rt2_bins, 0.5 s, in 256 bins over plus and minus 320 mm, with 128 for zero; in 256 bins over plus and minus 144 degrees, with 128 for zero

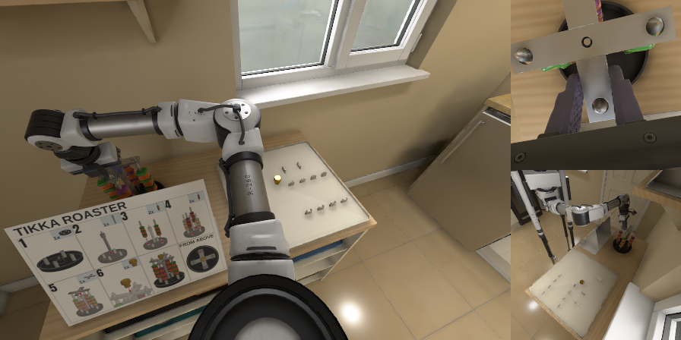R 584 492 217, 33 19 -93, 50 -87 0, 26. Base. Head 8 47. Camera 249 11 656, 67 10 -73, 14 -99 0

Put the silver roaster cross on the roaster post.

0 128 128 123 128 128 128 148 128 128 128 128 128
